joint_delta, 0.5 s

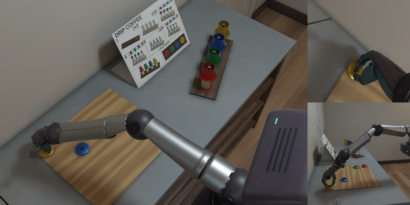R joints -5 85 38 38 -70 34 44, 798 217 895, 0 0 -100, 100 8 0, 24, tips 15 27 124, 24 66 125, 6 66 125, -10 41 66, -21 39 60. Torso joints 803. Base. Camera -16 476 2180, 39 -46 -80, -76 -65 0

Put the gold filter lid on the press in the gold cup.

R503499500502500498499499t500501500i500499500m500499500l500500500 B500500500
